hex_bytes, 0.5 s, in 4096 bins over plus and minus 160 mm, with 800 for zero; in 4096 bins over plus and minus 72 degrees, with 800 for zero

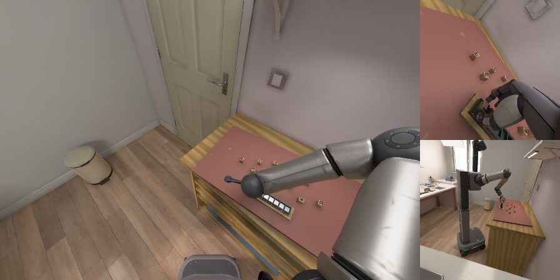R 179 583 268, 4 100 -3, 60 0 80, 14, tips 12 21 104, 13 58 105, 6 36 60, -8 34 54. Base. Head 0 48. Camera 1489, 0 74 67, 100 0 0

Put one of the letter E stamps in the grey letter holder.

80080080080080080087B7FD71F8018018D18018007FD810800800800800800800800800
